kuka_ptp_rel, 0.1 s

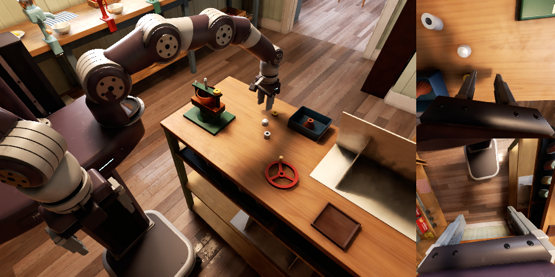R joints -38 -4 33 114 0 37 38, 279 -12 267, 1 0 -100, 0 100 0, 94. L joints 74 73 13 45 0 48 -1, 209 706 49, 1 1 -100, -96 29 -1, 41. Torso joints 858. Base. Camera 563 14 693, -48 46 -75, 75 66 -7

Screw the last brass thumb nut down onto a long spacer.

R: PTP_REL {A1 -0.22, A2 -0.92, A3 0.11, A4 0.92, A5 -0.08, A6 -0.32, A7 0.28}
L: PTP_REL {A1 0.27, A2 -1.07, A3 0.63, A4 1.03, A5 0.10, A6 -0.71, A7 -0.30}
SET_base({forward 10.6, left 6.3, turn_left 0.04})
